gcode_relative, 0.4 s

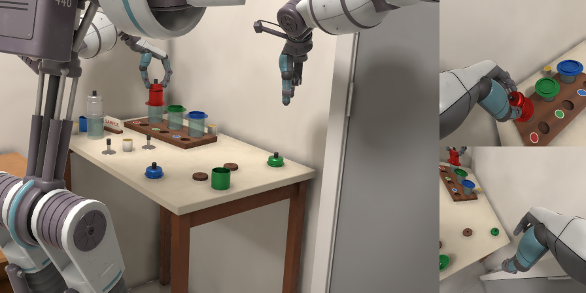R 586 -214 264, -1 0 -100, 96 29 -1, 50, tips 21 10 153, 21 106 155, 9 54 93. L 859 441 167, -6 -13 -99, -86 50 -2, 40, tips 22 -25 153, 34 -86 155, 9 -86 155. Base. Camera -803 -813 581, 82 48 -30, 51 -86 4

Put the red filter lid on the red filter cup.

T1 G91 G1 X0.0 Y0.0 Z0.0 A0.0 B0.0 C0.0 S50.3
T2 G91 G1 X0.5 Y1.5 Z-2.8 A4.2 B-2.0 C-0.1 S25.6
